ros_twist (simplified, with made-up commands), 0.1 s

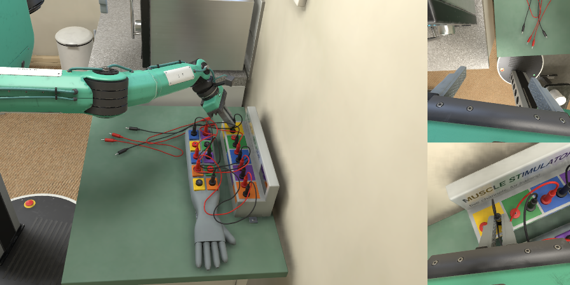R 744 198 117, 63 -3 -77, -4 -100 0, 11. L 320 329 411, 0 0 -100, 0 -100 0, 110. Camera 731 -821 931, -2 74 -67, 99 12 10

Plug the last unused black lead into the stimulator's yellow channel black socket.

right_twist: {linear: {x: -0.004, y: -0.001, z: -0.009}, angular: {x: 0.00, y: 0.00, z: 0.00}}
right_gripper: {position: 0.000}
left_twist: {linear: {x: 0.000, y: 0.000, z: 0.000}, angular: {x: 0.00, y: 0.00, z: 0.00}}
left_gripper: {position: 0.110}
